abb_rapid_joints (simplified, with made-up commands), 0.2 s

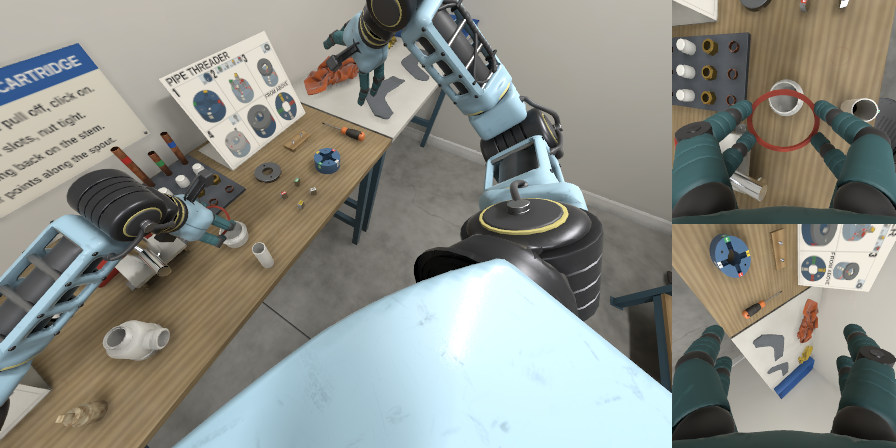R joints 50 67 -20 116 52 -96 21, 535 -398 1191, 67 -23 -71, 74 17 65, 112, tips 19 -66 131, 19 66 131, -19 66 131, -19 -66 131. L joints 60 29 -63 114 -130 90 -86, 485 20 1011, 41 -23 -88, -86 -41 -29, 57, tips 19 36 130, 19 -38 131, -19 -38 131, -19 36 131. Torso joints 738. Base. Head -36 58. Camera 109 -42 1424, 43 -32 -84, -59 -81 0
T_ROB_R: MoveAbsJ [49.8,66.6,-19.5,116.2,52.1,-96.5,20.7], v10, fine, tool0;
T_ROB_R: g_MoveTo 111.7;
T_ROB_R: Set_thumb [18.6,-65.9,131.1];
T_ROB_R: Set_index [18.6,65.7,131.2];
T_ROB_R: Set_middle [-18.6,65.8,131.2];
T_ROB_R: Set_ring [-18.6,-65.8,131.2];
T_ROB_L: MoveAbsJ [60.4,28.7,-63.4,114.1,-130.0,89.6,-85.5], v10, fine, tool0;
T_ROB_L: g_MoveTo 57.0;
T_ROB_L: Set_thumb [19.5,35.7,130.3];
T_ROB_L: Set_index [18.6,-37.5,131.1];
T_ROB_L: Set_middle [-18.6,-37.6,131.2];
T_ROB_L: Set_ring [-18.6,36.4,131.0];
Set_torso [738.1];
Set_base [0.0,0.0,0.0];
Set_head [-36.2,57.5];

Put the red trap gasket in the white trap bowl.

T_ROB_R: MoveAbsJ [49.7,66.7,-19.4,116.2,52.2,-96.4,20.7], v10, fine, tool0;
T_ROB_R: Set_thumb [18.6,-65.8,131.2];
T_ROB_R: Set_middle [-18.6,65.7,131.2];
T_ROB_R: Set_ring [-18.6,-65.7,131.2];
T_ROB_L: MoveAbsJ [62.6,16.0,-64.1,88.2,-125.4,93.5,-80.5], v600, fine, tool0;
T_ROB_L: g_MoveTo 42.3;
T_ROB_L: Set_thumb [18.1,6.5,122.2];
T_ROB_L: Set_index [21.6,9.4,112.1];
T_ROB_L: Set_middle [-15.6,9.4,112.2];
T_ROB_L: Set_ring [-15.6,-8.6,113.0];
Set_base [-0.1,-0.1,0.0];
